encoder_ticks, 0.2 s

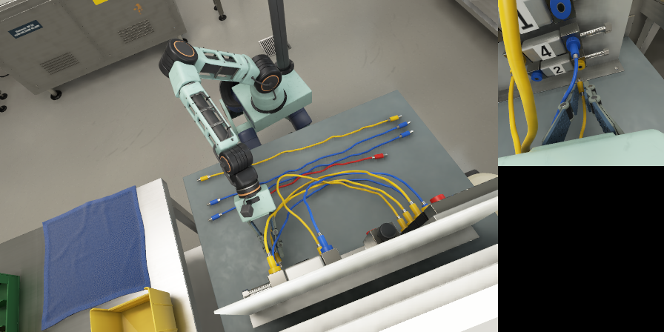R joints -89 -45 -96 105 -67 28 27, 616 -278 72, 76 -10 -64, -13 -99 0, 13. Torso joints 89. Camera 803 -270 934, -47 5 -88, 45 87 -19
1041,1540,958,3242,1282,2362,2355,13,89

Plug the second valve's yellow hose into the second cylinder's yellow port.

1030,1528,958,3220,1288,2377,2338,0,89
